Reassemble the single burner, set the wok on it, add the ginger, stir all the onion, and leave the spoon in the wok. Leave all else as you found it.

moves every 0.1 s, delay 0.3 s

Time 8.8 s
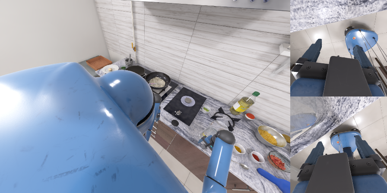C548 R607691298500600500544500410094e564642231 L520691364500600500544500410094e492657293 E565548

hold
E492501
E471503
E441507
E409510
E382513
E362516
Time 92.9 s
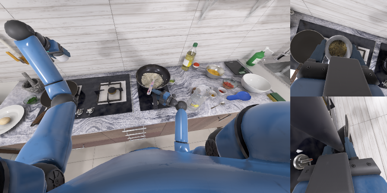C556 R514652362422516560499403525035e551655248 L369593388485581556597500525069e405602307 E490556

R518496486 L534509503501503495500
R520496484 L545512505501504493500
R521495483 L551514506502505492500
R520495484 L553515506502505491500
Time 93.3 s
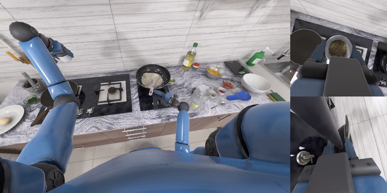C556 R519651358422516560499403525035e551655245 L377595389490581557597496522069e409605307 E490556

R517496486 L553515506501505491500
R514497489 L553515506501505491500
R507498493 L553515506502505491500
L553515507502505491500
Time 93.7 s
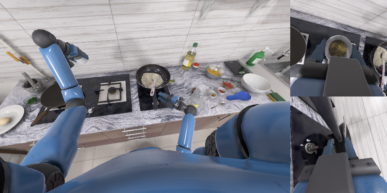C556 R528649351422516560499403525035e548654242 L403603393507580560597481514069e418613306 E490556

R500500500 L552515506502505492500
L553515506502505492500
L553514506502505491500
L553514506502505491500
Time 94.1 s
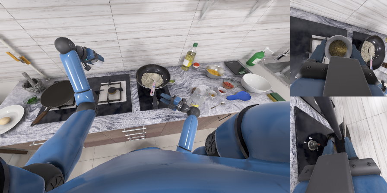C556 R529649350422516560499403525035e547654241 L424609396520577561595470507069e427620304 E490556

L552515505502505491500
L552514505502505491500
L553514505501506492500
L553514505501505492500
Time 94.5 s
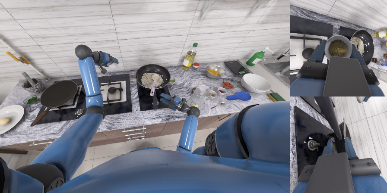C556 R529649350422516560499403525035e547654241 L447616399534571561591458499069e436625302 E490556

L553514506502505491500
L552515506502505491500
L551516505501503490500
L550517505500501489500
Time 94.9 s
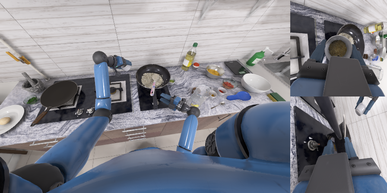C556 R529649350422516560499403525035e547654241 L471623402548565559584446491069e444628300 E490556

L549519506499499488500
L547521506497497487500
L542522506495494486500
L536522505495492487500
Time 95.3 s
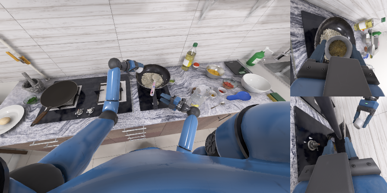C556 R529649350422516560499403525035e547654241 L494631405559556558574433489069e452630298 E490556

L525517504496493490500
L516511502496495492500
L507504501491493489500
L501500500485488485500
